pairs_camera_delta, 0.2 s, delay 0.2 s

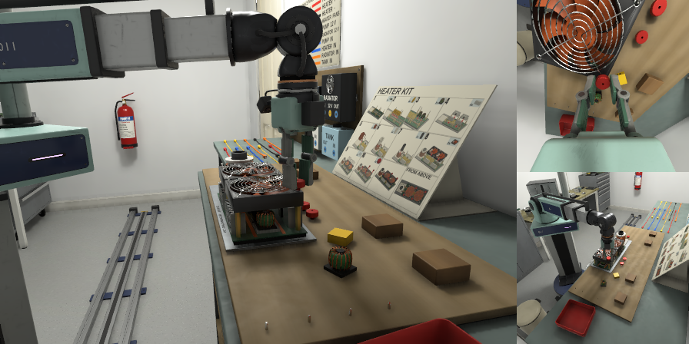R 67 9 588, 3 97 23, 82 -16 55, 24. Base. Camera 276, -3 -97 -24

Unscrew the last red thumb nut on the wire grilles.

position x=+0 y=+0 z=+0 rotation rx=-1.3 ry=-40.1 rz=-9.8 grip=-10 | base forward=+0 left=+0 turn_left=+0.0
